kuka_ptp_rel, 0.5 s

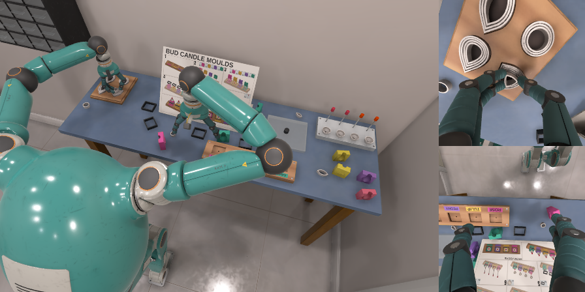R joints 130 103 -68 133 124 -100 -27, 332 -280 211, 0 0 -100, 0 100 0, 126, tips 0 -75 146, 12 74 147, -12 74 147. L joints 107 54 -68 74 -91 92 -19, 623 192 44, 1 -1 -100, 47 -88 1, 18, tips 0 18 146, 12 -17 147, -12 -17 147. Torso joints 367. Base. Camera -185 -443 929, 55 8 -83, 19 -98 3

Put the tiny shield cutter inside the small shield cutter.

L: PTP_REL {A1 0.26, A2 0.07, A3 0.11, A4 0.00, A5 0.13, A6 0.31, A7 0.01}
L: GRIP(28.5)
L: SET_thumb({thumb_x 0.0, thumb_y 9.6, thumb_z 1.5})
L: SET_index({index_x 0.0, index_y -9.5, index_z 1.0})
L: SET_middle({middle_x 0.0, middle_y -9.3, middle_z 1.1})
